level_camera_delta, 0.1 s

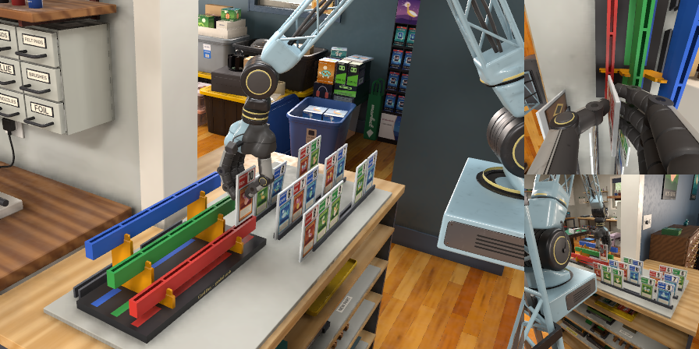R -10 559 1188, -8 100 5, -85 -9 52, 0, tips 0 -13 175, 30 10 177, 0 10 177, -30 10 177. Base. Camera 743, 2 40 92, 100 -5 0

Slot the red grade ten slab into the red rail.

R499505500501500500500t500527484i500486494m500485493r500485493 B500500500
